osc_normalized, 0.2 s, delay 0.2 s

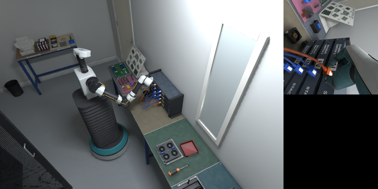R 601 -291 247, 59 -5 -81, 11 99 2, 7, tips 17 30 124, 19 60 127, 7 45 62, -10 43 56, -22 42 50. Base. Camera -166 -1552 1564, 31 64 -70, 87 -49 -6

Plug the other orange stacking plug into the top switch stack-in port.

[-0.002, 0.000, -0.001, 0.000, 0.000, 0.000, 0.74, 0.001, -0.040, 0.001, -0.005, 0.043, 0.003, 0.000, 0.000, 0.000, 0.000, 0.000, 0.000, 0.000, 0.000, 0.000, -0.002, 0.000, 0.000]
